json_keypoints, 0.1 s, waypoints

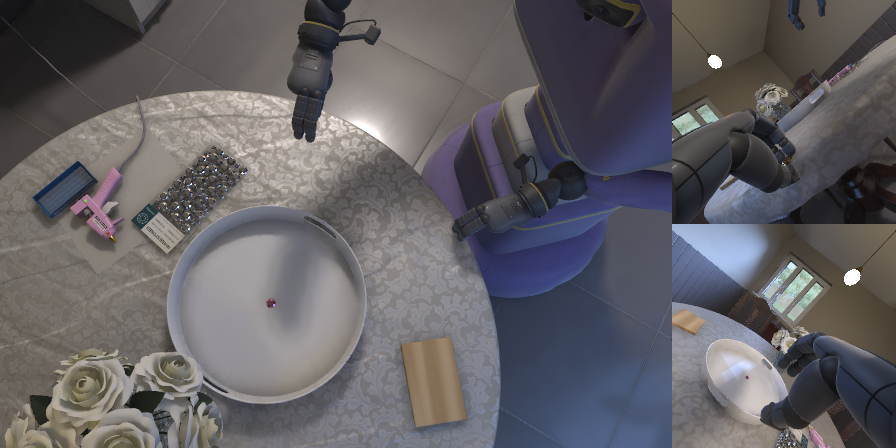R 609 24 202, 24 43 -87, 44 75 49, 50, tips 17 8 106, 26 73 106, 7 73 106. L 364 211 4, 60 14 -79, -77 -19 -61, 12, tips 16 -25 106, 26 -53 106, 7 -53 106. Camera 678 461 1057, -7 -29 -95, -97 24 0
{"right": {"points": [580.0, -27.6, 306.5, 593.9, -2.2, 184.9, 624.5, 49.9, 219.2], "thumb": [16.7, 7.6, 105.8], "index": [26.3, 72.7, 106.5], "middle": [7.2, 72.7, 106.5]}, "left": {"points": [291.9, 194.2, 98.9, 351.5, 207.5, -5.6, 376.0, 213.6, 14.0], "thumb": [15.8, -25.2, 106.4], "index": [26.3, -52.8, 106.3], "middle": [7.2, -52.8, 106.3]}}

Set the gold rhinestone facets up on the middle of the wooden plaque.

{"right": {"points": [578.9, -26.6, 307.0, 593.4, -1.6, 185.5, 624.6, 50.0, 219.6], "thumb": [16.9, 7.8, 106.0], "index": [26.3, 72.8, 106.6], "middle": [7.2, 71.8, 106.9]}, "left": {"points": [291.5, 193.3, 98.8, 354.7, 207.6, -2.8, 372.5, 212.3, 11.6], "thumb": [16.3, -30.8, 105.1], "index": [26.3, -50.2, 105.8], "middle": [7.2, -50.2, 105.8]}}
